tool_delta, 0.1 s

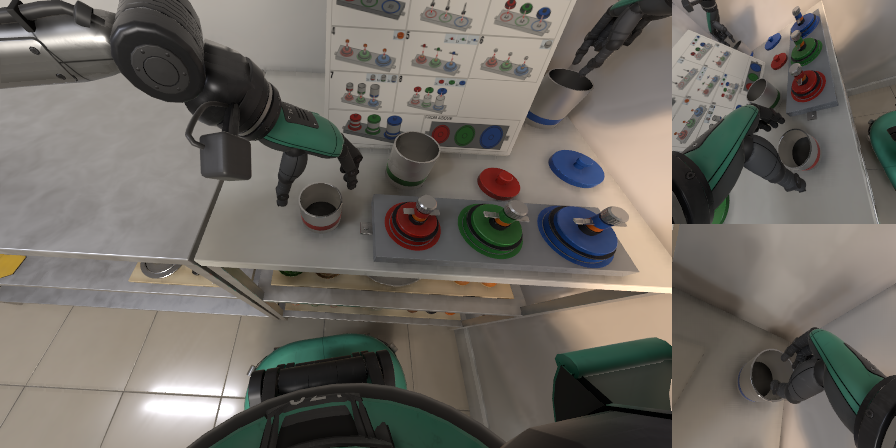R 535 225 535, -1 100 0, 26 0 97, 21, tips 15 22 124, 15 72 126, 6 43 74, -10 41 66, -21 39 59. L -16 273 217, 1 100 0, -93 1 -37, 95, tips 15 11 123, 21 -99 125, 4 -100 125, -12 -100 121, -28 -102 104. Base. Camera 353, 3 87 50, 100 -3 0

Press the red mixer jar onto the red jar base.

R500500500500500500499t499500500i500500500m500500500r500500500l500500500 L501500504500500501497t500501500i501500500m500501500r500500500l500501500 B500500500
